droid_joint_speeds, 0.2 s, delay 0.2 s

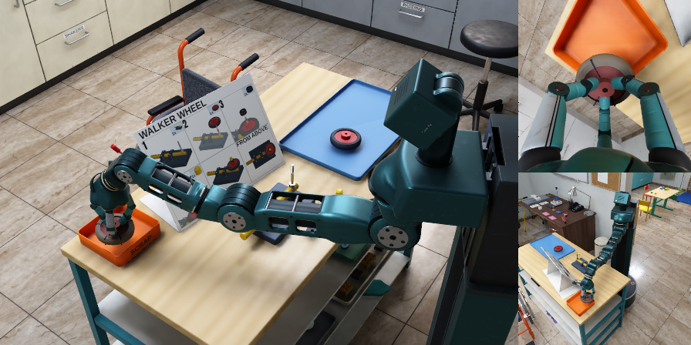R joints 4 76 37 -7 -68 -171, 765 -67 108, 11 -3 -99, -97 23 -11, 22, tips 0 -19 151, 17 10 151, -17 10 152. Torso joints 470. Base. Camera 162 941 1201, 16 -75 -64, -98 -20 -2

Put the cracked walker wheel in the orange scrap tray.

[0.10, -0.08, 0.10, -0.02, 0.08, 0.00, 0.95, 0.000, 0.000, -0.005, 0.000, 0.000, 0.000, 0.000, 0.000, -0.005, 0.000, 0.000, 0.000, 0.00]
